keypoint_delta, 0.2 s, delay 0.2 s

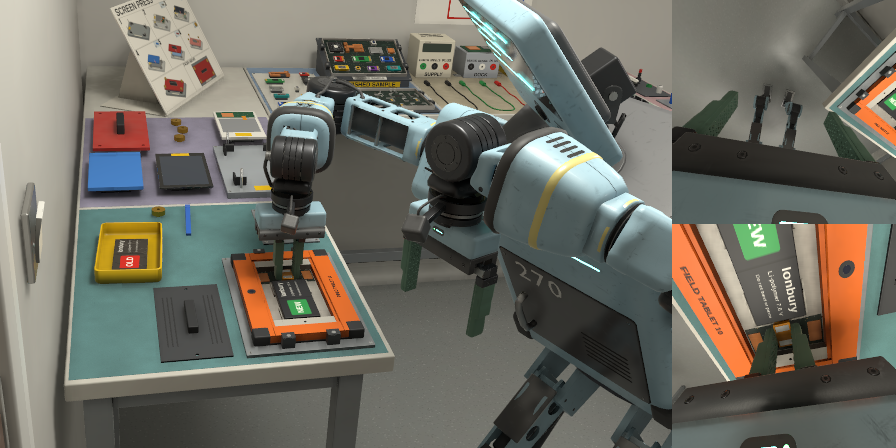R -31 686 1203, 0 100 0, -97 0 -25, 19. L 173 521 859, 0 100 0, -60 0 80, 110. Base. Camera 713, 3 44 90, 100 -8 0

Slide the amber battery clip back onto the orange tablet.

R500499500514500504486500496 L500500500 B500500500
